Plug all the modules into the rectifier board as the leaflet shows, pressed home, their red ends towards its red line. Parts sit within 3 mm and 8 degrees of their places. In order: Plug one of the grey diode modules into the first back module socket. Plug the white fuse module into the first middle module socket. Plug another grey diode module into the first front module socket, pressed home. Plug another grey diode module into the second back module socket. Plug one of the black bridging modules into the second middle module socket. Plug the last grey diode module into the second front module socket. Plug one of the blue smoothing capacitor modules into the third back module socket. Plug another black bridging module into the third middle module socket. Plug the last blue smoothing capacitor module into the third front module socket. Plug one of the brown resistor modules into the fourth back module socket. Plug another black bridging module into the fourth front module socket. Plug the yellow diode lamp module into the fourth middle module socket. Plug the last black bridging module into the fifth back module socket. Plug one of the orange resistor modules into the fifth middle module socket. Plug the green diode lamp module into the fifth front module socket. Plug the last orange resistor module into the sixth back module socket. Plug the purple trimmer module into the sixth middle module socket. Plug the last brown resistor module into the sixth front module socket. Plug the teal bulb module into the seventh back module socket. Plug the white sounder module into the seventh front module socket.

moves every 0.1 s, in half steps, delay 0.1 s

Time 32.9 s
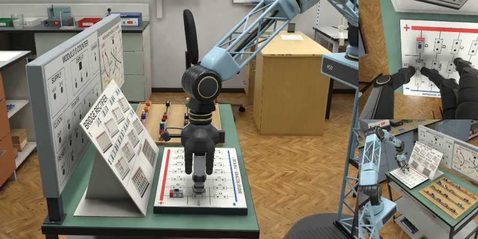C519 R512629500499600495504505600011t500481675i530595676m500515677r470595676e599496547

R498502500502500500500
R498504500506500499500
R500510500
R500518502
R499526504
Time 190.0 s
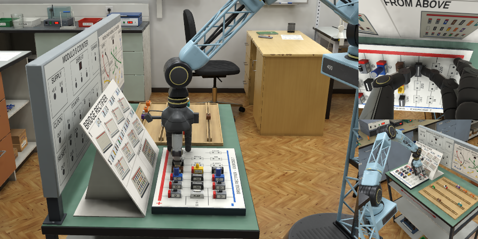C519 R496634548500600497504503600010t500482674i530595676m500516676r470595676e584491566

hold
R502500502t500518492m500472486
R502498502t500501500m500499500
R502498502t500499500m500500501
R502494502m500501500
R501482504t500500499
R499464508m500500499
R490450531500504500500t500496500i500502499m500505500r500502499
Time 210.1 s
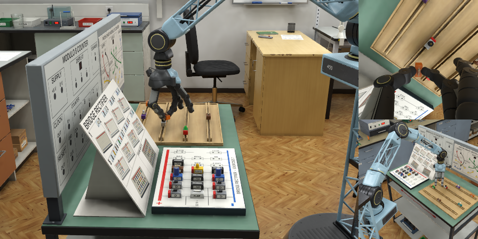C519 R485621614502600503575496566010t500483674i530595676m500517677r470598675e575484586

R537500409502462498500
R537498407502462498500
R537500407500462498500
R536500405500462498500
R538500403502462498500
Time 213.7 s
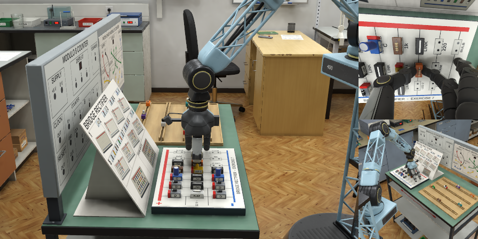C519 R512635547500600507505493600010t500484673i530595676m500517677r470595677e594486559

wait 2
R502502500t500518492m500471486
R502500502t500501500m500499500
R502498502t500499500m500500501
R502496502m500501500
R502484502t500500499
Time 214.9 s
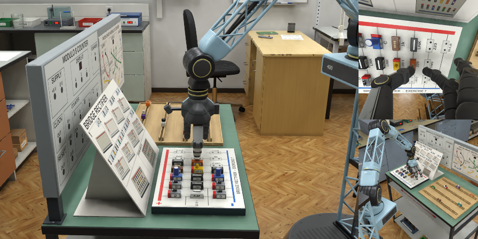C519 R511624554499600507496493600025t500476674i530603672m500524677r470602672e595476566

R492488557498462500500i500515489r500516489
R492492553498462498500i500512490r500512490
R492494553500464498500i500508493r500509492
R493496552500464498500
R493498550498464500500t500499500r500503497
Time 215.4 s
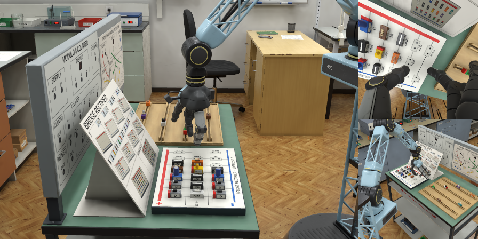C519 R509621569498600505463494593044t500465676i530623658m500533678r470619662e591470579

R493500548498462500500i500501499r500503497
R493498548498462498500r500506495
R494498546498462498500i500501500
R494500544498464498500r500507493
R494500546498464500500r500503497
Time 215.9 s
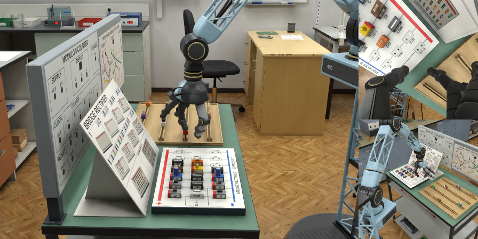C519 R507621581497600503433496574045t500465676i530625656m500533678r470623659e586467592

R494500546498464498500r500502498
R494500546498462498500
R493500548498462498500r500504496
R493500550498464498500
R493502550500464498500
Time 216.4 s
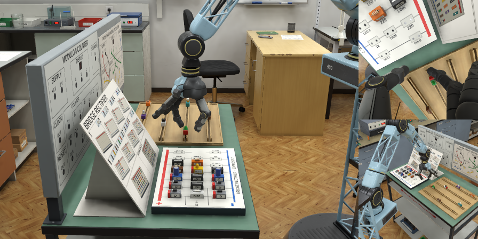C519 R505621593498600501412498548045t500465676i530625657m500533678r470622659e582466605

R493504552500464498500r500504496
R492504553498462498500
R492504557498464498500
R490510565500466500500
R491516563500470500500
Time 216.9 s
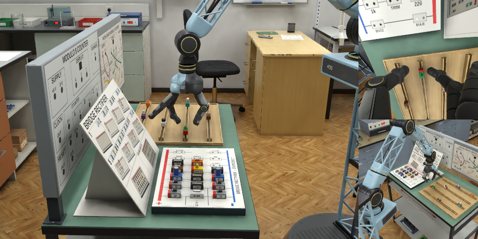C519 R503622607500600500401500516045t500465676i530625657m500533678r470622660e578466618

R494524546500480498500
R496530524
R499522504500500500500
R502508500
hold
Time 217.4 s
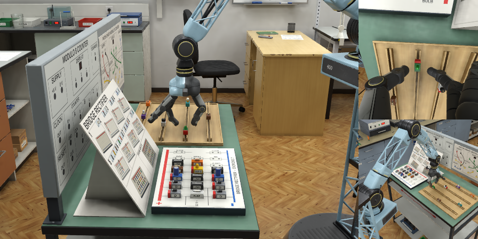C519 R502628615500600500400500504045t500465676i530625657m500533678r470622660e575469623

hold
R500516500t500501500m500499500r500503497
R502530502t500505500m500496500
R501534504t500508500m500492500
R500526502t500511500m500490500
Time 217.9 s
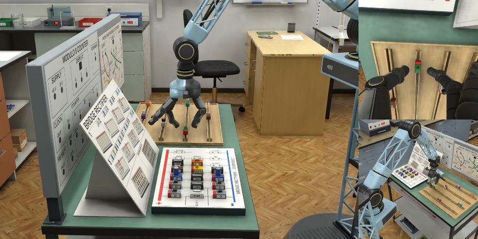C519 R502632616500600500400500504041t500467676i530625657m500531678r470621660e572472623

R502514500t500512500m500489500
Rt500512500m500489500
R500500500t500504499m500495499
Rt500515494i500497503m500477490r500501499
Rt500527486i500494505m500459476r500498502
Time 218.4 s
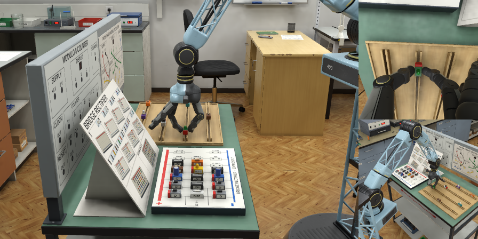C519 R502634616500600500400500504015t500480676i530625657m500518678r470621661e572473623

Rt500535480i500491508m500450466r500494504
Rr500493505
Ri500492506r500493505
R500496500i500492506r500492505
R500482500t500533482i500492505r500492505
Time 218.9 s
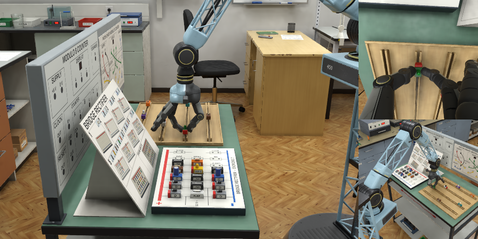C519 R502634616500600500400500504010t500482674i530614666m500516676r470612667e572473623

R503466496i500494504r500492505
R511452475500508500500r500492505
R517448452500518500500i500495503r500493504
R519458438500528500500
R524474437500534498500
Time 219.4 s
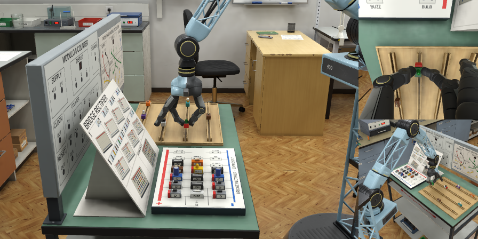C519 R504624609500600500401500513010t500482674i530605672m500516676r470600674e579466617

R523488441500536498500
R520492445500538500500i500498501r500498501
R518494446500538500500
R518496448500538500500
R517498452500538500500
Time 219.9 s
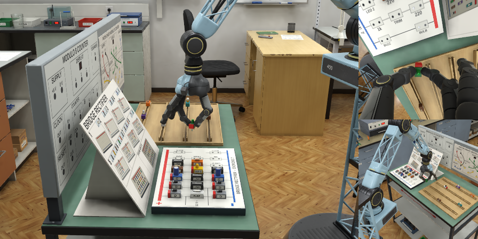C519 R510621594500600500411500545010t500482674i530602674m500516676r470598675e584464604

R517500452500536500500i500498501
R516500454500536500500
R517500452500538500500
R516500454500538500500
R516500454500538500500
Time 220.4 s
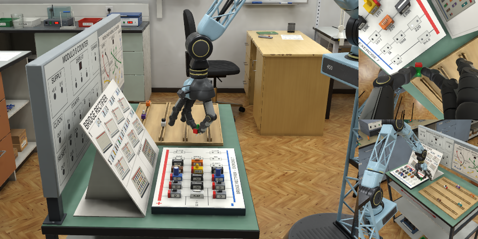C519 R514621582500600500432501573010t500482674i530600675m500516676r470597676e588464593

R516500454498538500500
R517500452498536500500
R519500453500536500500
R519500451500538500500
R519502449500538500500
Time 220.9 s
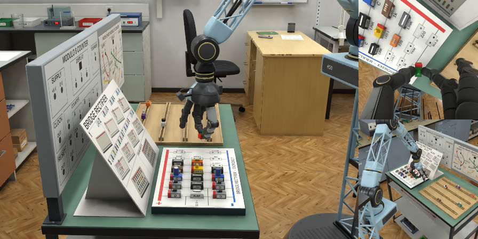C519 R519621570500600499461501592010t500482674i530600675m500516676r470597676e594465582

R518504448500538500500
R520506445500538500500
R521510441500536500500
R524518437500534502500
R522526437500530502500
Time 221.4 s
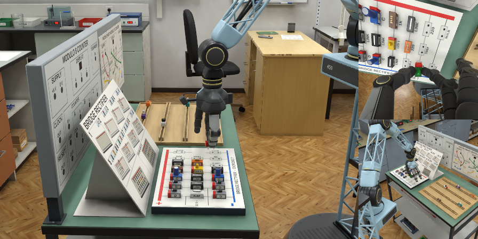C519 R524623555500600499494501600010t500482674i530600675m500516676r470597676e600468569

R516534456500518500500
R508534479
R503524496
hold
hold
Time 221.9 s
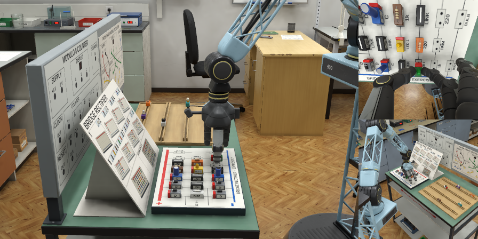C519 R527630547500600499505501600010t500482674i530600675m500516676r470597676e600473564

hold
R498502500502500500500
R498504500506500499500
R500510500
R500516502
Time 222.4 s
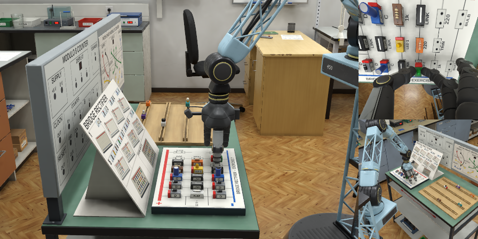C519 R527631547500600501505499600010t500482674i530600675m500516676r470597676e601475561

R500524502
R500530500
R500536500
R500536500
R500532502
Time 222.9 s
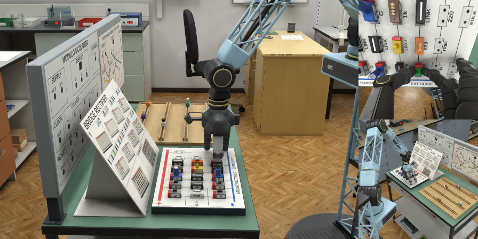C519 R527635547500600501505499600010t500483673i530600675m500516676r470597676e599477561

R500530502
R502516502
R502500502
R502498502
hold
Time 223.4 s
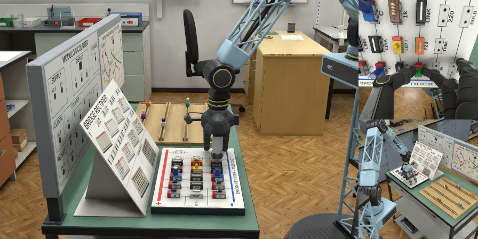C519 R527635547500600502505498600010t500483674i530600675m500516676r470597676e599477561

hold
R502498502t500518492m500472487
Rt500501500m500499500
R502496502t500499500m500500501
R501494504m500500499
R501480504t500500499m500500499
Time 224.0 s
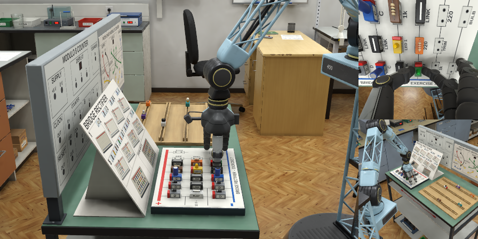C519 R527634547500600501505499600015t500480675i530600675m500518677r470597676e600476561

R499460508
R489442528500502500500t500497499i500502499m500505500r500502499
R476440555500504500500t500490501i500513492m500510501r500514492
R463456583500512500500t500486502i500515491m500514502r500520487
R457478600500522500500t500488502i500514490r500519487
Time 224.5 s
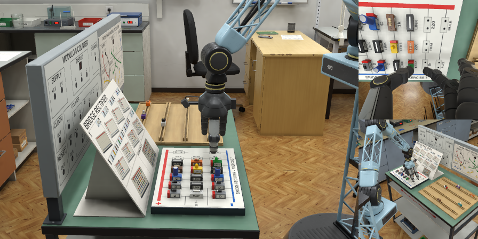C519 R523622558500600501509499600030t500473675i530610669m500526677r470609669e601468568

R454494606500528500500t500492501i500511492m500507501r500513490
R452498607500530500500i500509492r500509493
R452500607500530500500i500508493r500506495
R454500608500532500500
R454500608500534500500t500499500
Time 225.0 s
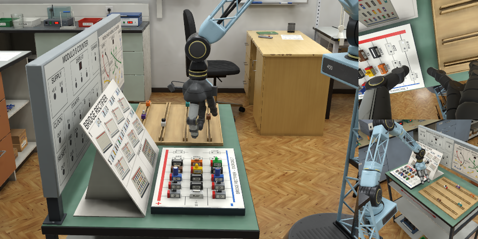C519 R510621585500600501536499593044t500465676i530623658m500533678r470623658e591470579

R454500608500536500500r500502498
R454500608500538500500
R452500607500538500500
R454500608500538502500
R454500608500538502500
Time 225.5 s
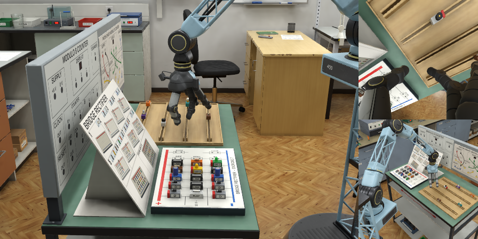C519 R498621614501600500565499576045t500464676i530624657m500533678r470622659e580475589

R454500608502538502500
R452500607502538500500
R452500605500538500500
R454500608500538502500
R454500608500538502500
